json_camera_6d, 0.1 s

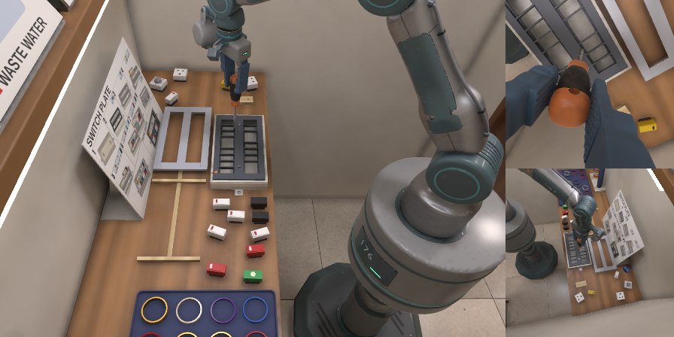R -60 -242 1054, -2 62 78, -66 -59 46, 31. Base. Camera 1731, 4 -65 -76
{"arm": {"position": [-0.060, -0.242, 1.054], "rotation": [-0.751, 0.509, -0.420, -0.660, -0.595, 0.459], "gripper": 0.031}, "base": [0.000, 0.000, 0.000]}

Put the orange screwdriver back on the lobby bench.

{"arm": {"position": [-0.074, -0.219, 1.036], "rotation": [-0.376, 0.703, -0.603, -0.926, -0.312, 0.214], "gripper": 0.000}, "base": [0.000, 0.000, 0.000]}
